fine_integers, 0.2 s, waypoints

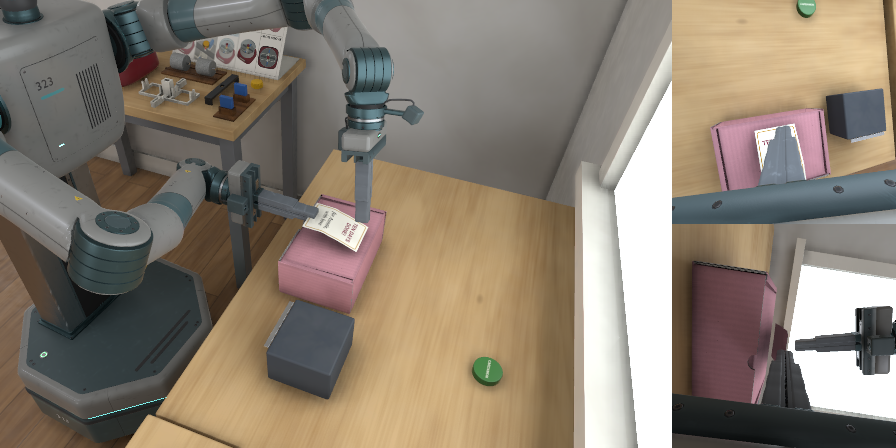R 653 34 921, 100 9 -3, 2 1 100, 0. L 756 41 955, 16 -26 -95, 9 -96 27, 0. Base. Camera 989 -640 1564, -29 69 -66, 90 42 5
65320,3360,92060,11817,12938,12562,27,75612,4111,95490,28601,1630,2130,0,0,0,0

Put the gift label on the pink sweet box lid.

65352,3516,91271,11807,12952,12594,0,75622,4084,95470,28614,1629,2132,0,0,0,4
